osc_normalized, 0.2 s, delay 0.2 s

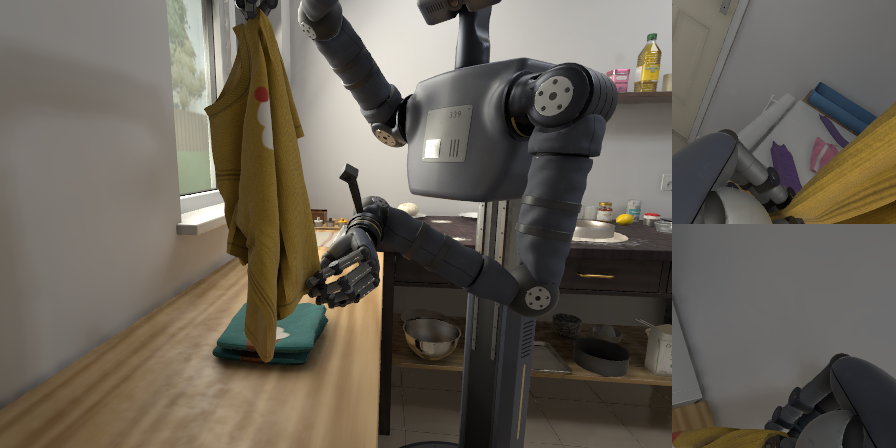R 565 91 1391, 21 -21 -96, 98 0 21, 0, tips 15 40 125, 21 53 126, 2 48 126, -13 47 122, -28 49 109. L 506 132 1032, 90 2 -43, 2 -100 0, 0, tips 15 -37 125, 21 -50 125, 5 -49 126, -13 -47 122, -28 -49 109. Base. Camera 746 586 1206, -51 -84 -17, -86 52 0

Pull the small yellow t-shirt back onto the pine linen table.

[0.000, 0.000, 0.000, 0.000, 0.000, 0.000, 1.00, 0.000, 0.000, 0.000, 0.000, 0.000, 0.000, 0.000, 0.000, 0.000, 0.000, 0.000, 0.000, 0.000, 0.000, 0.000, 0.000, 0.000, 0.000, 0.000, 0.000, 0.000, 1.00, 0.000, 0.000, 0.000, 0.000, 0.000, 0.000, 0.000, 0.000, 0.000, 0.000, 0.000, 0.000, 0.000, 0.000, 0.000, 0.000, 0.000, 0.000]
